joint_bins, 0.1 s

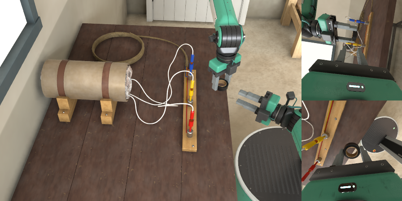R joints 85 8 -95 103 -96 86 -33, 452 83 111, -1 -1 -100, -78 -63 2, 51. L joints 54 61 -122 139 -73 -69 22, 386 152 110, 87 -49 1, 1 1 -100, 34. Torso joints 632. Base. Camera 627 1022 968, 6 -70 -72, -100 -8 -1

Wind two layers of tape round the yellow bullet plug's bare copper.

128 126 128 127 128 128 128 96 128 128 128 128 128 128 128 79 128 128 128 128
